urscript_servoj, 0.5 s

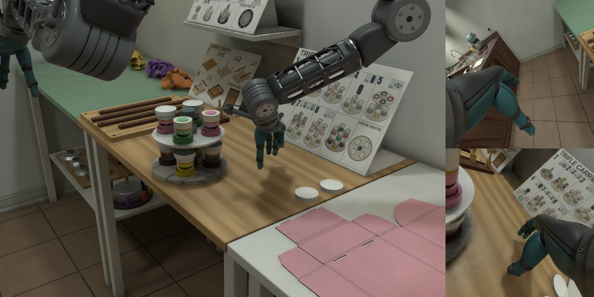R joints -26 15 -30 94 -33 -85 127, 205 -251 50, 0 0 -100, 9 -100 0, 76, tips 15 1 124, 24 92 125, 6 93 125, -10 40 66. L joints 28 15 -32 82 9 -66 31, 635 148 284, 0 0 -100, -100 0 0, 96, tips 15 12 123, 21 -106 124, 4 -106 125, -13 -107 122. Torso joints 768. Base. Camera -239 746 551, 46 -79 -40, -87 -50 -1
servoj([-0.4524, 0.2566, -0.5201, 1.6402, -0.5809, -1.4869, 2.2190]) # right
rq_move(52) # right
set_thumb([0.015, 0.001, 0.124]) # right
set_index([0.024, 0.092, 0.125]) # right
set_middle([0.006, 0.093, 0.125]) # right
set_ring([-0.010, 0.040, 0.066]) # right
servoj([0.4884, 0.2656, -0.5606, 1.4239, 0.1496, -1.1524, 0.5396]) # left
rq_move(0) # left
set_thumb([0.015, 0.012, 0.123]) # left
set_index([0.021, -0.106, 0.124]) # left
set_middle([0.004, -0.106, 0.125]) # left
set_ring([-0.013, -0.107, 0.122]) # left
set_torso([0.768])
set_base([0.000, 0.000, 0.0000])

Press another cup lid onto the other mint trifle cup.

servoj([-0.4501, 0.2560, -0.5203, 1.6395, -0.5812, -1.4875, 2.2180]) # right
rq_move(51) # right
servoj([0.4901, 0.2646, -0.5605, 1.4218, 0.1496, -1.1511, 0.5394]) # left
set_base([-0.097, 0.045, -0.0007])
